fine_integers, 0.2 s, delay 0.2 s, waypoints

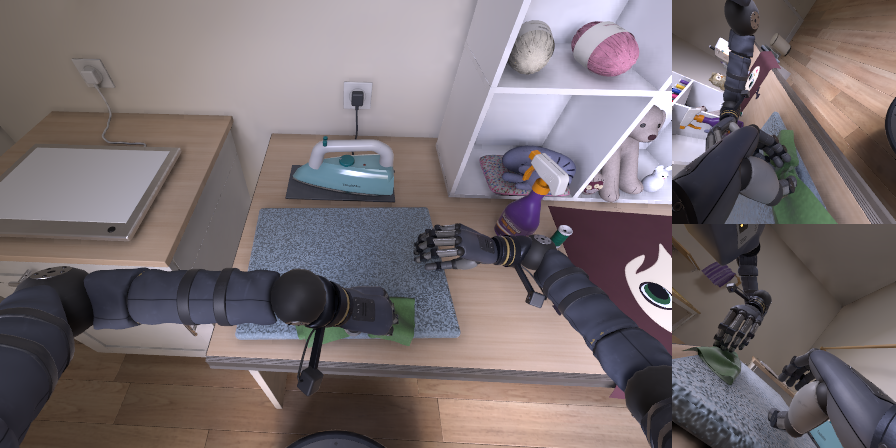R 495 -188 807, 9 82 -56, -8 57 82, 40, tips 15 19 124, 21 74 125, 4 74 125, -13 75 122, -27 77 110. L 360 -57 793, 28 -1 -96, 3 100 0, 20, tips 15 -31 124, 21 -65 125, 4 -66 125, -13 -63 122, -28 -65 109. Base. Head 0 50. Camera 127 0 1368, 64 0 -77, 0 -100 0
49452,-18760,80702,-429,26746,14104,4018,1499,1905,12439,2099,7397,12541,358,7450,12512,-1268,7512,12181,-2705,7690,10965,35968,-5749,79252,425,28613,-130,1998,1521,-3059,12422,2071,-6548,12534,411,-6567,12513,-1254,-6308,12154,-2784,-6516,10898,0,0,0,-1,8743

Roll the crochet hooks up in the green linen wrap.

49444,-18773,80714,-282,26749,14006,4081,1505,1870,12509,2102,7390,12543,379,7480,12512,-1273,7583,12179,-2708,7672,10966,35905,-5764,79276,345,28614,-87,951,1538,-3897,12236,2071,-5994,12491,411,-6267,12413,-1256,-6065,12157,-2708,-6270,10900,-39,0,-1,-1,8721
